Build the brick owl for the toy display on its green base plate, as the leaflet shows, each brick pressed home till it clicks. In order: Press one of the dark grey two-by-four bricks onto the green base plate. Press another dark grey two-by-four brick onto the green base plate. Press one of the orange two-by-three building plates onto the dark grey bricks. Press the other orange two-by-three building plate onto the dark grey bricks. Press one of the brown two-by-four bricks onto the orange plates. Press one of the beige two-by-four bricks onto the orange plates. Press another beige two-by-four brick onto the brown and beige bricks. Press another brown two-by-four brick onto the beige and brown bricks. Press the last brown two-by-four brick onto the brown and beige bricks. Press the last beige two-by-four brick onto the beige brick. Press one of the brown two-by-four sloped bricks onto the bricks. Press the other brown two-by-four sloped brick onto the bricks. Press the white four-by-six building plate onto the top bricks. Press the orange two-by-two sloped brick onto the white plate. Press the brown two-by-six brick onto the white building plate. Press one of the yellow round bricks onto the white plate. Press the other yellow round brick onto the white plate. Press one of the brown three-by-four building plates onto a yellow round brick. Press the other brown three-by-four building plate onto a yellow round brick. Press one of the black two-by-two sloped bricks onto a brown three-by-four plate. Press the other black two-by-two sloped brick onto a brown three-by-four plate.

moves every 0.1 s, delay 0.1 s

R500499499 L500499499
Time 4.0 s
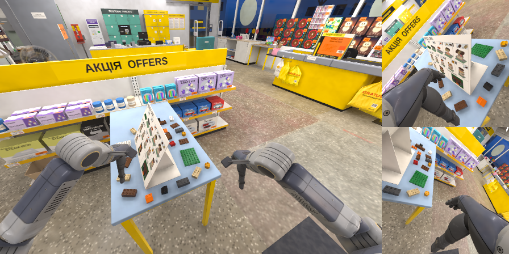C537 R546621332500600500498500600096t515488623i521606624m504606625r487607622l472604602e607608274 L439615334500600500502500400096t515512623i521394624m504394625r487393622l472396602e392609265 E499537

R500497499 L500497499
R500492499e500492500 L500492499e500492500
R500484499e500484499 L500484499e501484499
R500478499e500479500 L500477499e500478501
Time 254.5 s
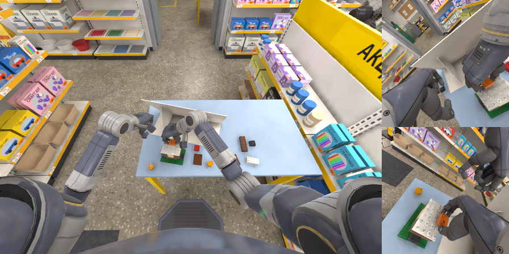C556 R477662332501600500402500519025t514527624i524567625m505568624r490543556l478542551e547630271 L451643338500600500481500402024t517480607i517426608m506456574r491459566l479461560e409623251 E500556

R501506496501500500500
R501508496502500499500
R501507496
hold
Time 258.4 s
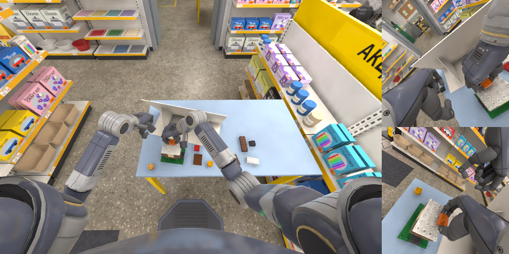C556 R477662333500600500402500519025t514528624i524567625m506568625r490543556l478542551e547630271 L451643338500600500481500402024t517480607i517426608m506456574r491459566l479461560e409623251 E500556

R501505498
R501508497501499500500
R501510496501499499500
hold
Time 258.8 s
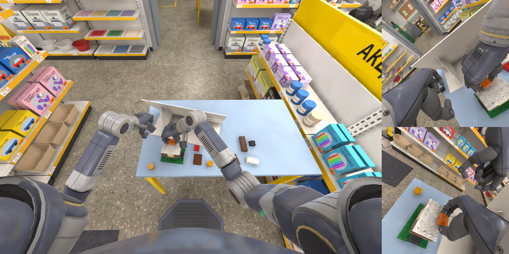C556 R477663333500600502402500518025t514528624i524567625m506569625r490543556l478542551e547630271 L451643339500600500481500402024t517480607i517426608m506456574r491459566l479461560e409623251 E500556

R501510496500500500500
hold
hold
R501508497
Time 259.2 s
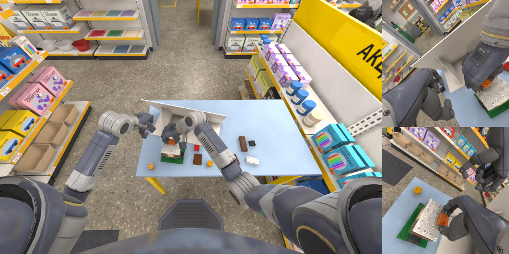C556 R476662333500600503402500519025t513528624i524567625m506569625r490543556l478542551e547630271 L451643339500600500481500402024t517480607i517426608m506456574r491459566l479461560e409623252 E500556

R501504498
R501499498498500501500
R501494499498500501500
R501493499499500501500
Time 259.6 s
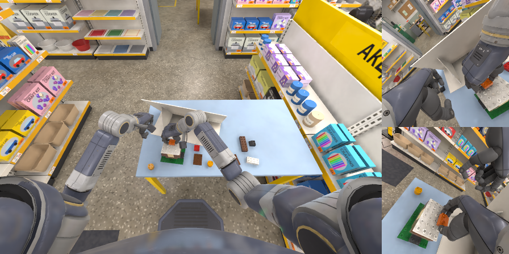C556 R477662332500600500402500519025t514528624i524567625m506569625r490543556l478542551e547630271 L451643338500600500481500402024t517480607i517426608m506456574r491459566l479461560e409623251 E500556

hold
R501498499
hold
hold
hold
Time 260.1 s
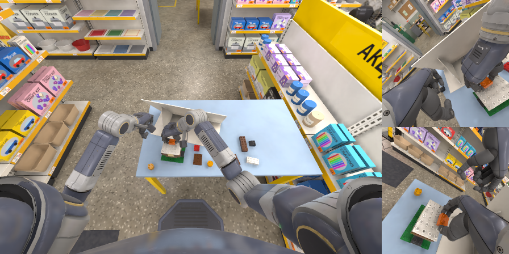C556 R477661333500600500402500519025t514528624i524567625m506569625r490543556l478542551e547629271 L451643338500600500481500402024t517480607i517426608m506456574r491459566l479461560e409623251 E500556

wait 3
R499499501
R498499503500501500500
R498501502
R500503500
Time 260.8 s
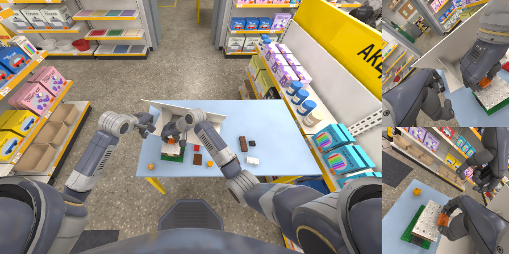C556 R476661334500600500402500520025t514528624i524567625m506569625r490543556l478542551e546629272 L451643338500600500481500402024t517480607i517426608m506456574r491459566l479461560e409623251 E500556

R501503498
R501503498
hold
R500500498
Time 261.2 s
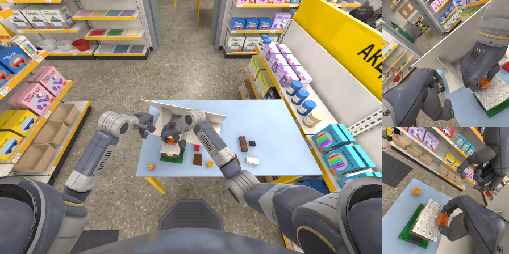C556 R476662334500600500402500520025t514528624i524567625m506569625r490543556l478542551e546629272 L451643338500600500481500402024t517480607i517426608m506456574r491459566l479461560e409623251 E500556

R501500498
R502500499
R502500500
R501500501
R501502500
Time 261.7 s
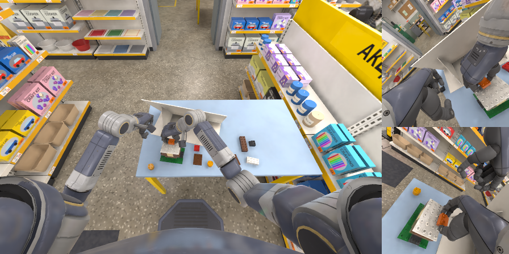C556 R476662334500600500402500519025t514528624i524567625m506569625r490543556l478542551e547629272 L451643338500600500481500402024t517480607i517426608m506456574r491459566l479461560e409623251 E500556

R501505498
R501507496501500499500
R501510496
R501510496
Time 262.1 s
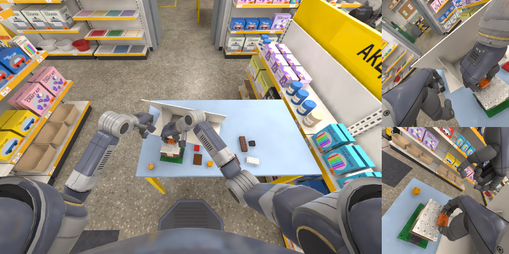C556 R476663334500600502402500520025t513528624i524567625m506569625r490543556l478542551e546629272 L451643339500600500481500402024t517480607i517426608m506456574r491459566l479461560e409623251 E500556

R501510496500499500500
hold
hold
R501507497
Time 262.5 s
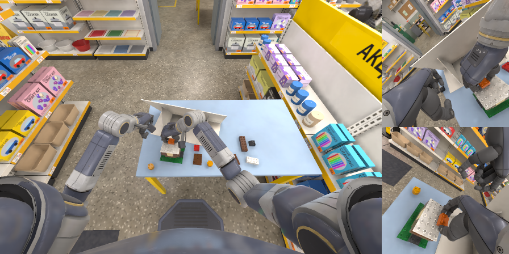C556 R476663334500600502402500519025t513528624i524567625m506569625r490543556l478542551e546629272 L451643339500600500481500402024t517480607i517426608m506456574r491459566l479461560e409623252 E500556

R501504498
R501499498498500500500
R501494499498500501500
R500493499499500501500
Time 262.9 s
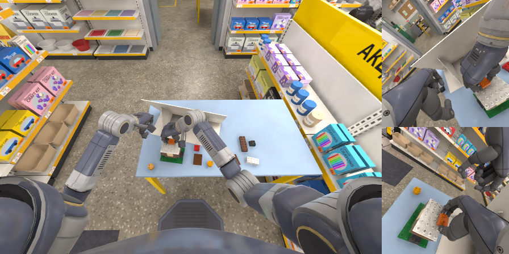C556 R476662333501600500402501519025t514528624i524567625m506569625r490543556l478542551e546629272 L451643338500600500481500402024t517480607i517426608m506456574r491459566l479461560e409623251 E500556

hold
hold
R501498499
hold
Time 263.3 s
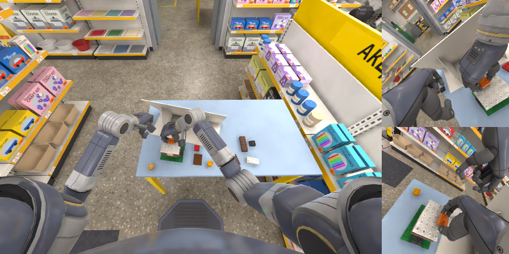C556 R476661333500600500402500519025t514528624i524567625m506569625r490543556l478542551e546629272 L451643338500600500481500402024t517480607i517426608m506456574r491459566l479461560e409623251 E500556

hold
hold
hold
R500499503
R500500506
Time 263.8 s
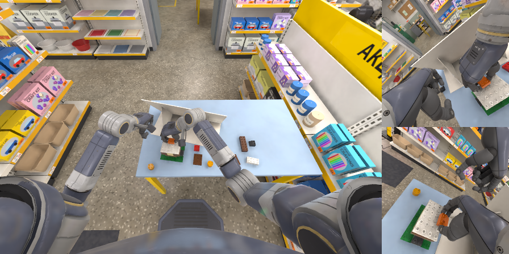C556 R476661334500600500402500519025t514528624i524567625m506569625r490543556l478542551e546629273 L451643338500600500481500402024t517480607i517426608m506456574r491459566l479461560e409623251 E500556

R501502504
R501503500500500501500
R501503499
R501503498
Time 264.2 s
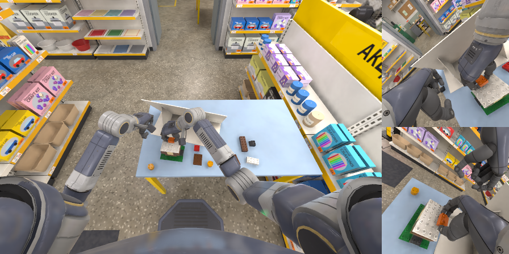C556 R476662335500600500402500519025t513528624i524567625m506569625r490543556l478542551e546628273 L451643338500600500481500402024t517480607i517426608m506456574r491459566l479461560e409623251 E500556

R500501498
hold
R501500498
R502500499
R502500500
